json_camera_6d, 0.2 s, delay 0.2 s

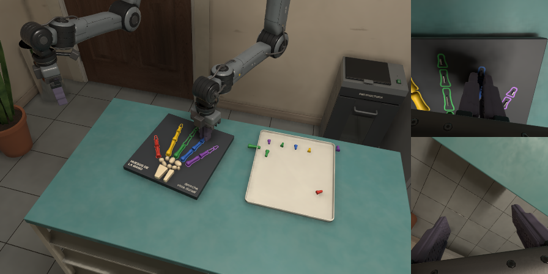R -495 -150 1131, 0 70 71, 46 63 -62, 94. L -1 -4 1200, -1 70 71, 80 43 -42, 9. Base. Camera 892, 0 -70 -72
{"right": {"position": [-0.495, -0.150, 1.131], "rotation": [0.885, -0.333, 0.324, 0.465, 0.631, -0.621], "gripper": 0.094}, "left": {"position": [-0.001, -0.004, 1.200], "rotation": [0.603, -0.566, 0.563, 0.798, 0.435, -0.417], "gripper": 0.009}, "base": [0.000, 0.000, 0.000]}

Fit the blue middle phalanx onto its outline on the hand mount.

{"right": {"position": [-0.495, -0.151, 1.131], "rotation": [0.885, -0.333, 0.324, 0.465, 0.631, -0.621], "gripper": 0.094}, "left": {"position": [0.002, 0.001, 1.210], "rotation": [0.602, -0.568, 0.561, 0.798, 0.434, -0.418], "gripper": 0.000}, "base": [0.000, 0.000, 0.000]}
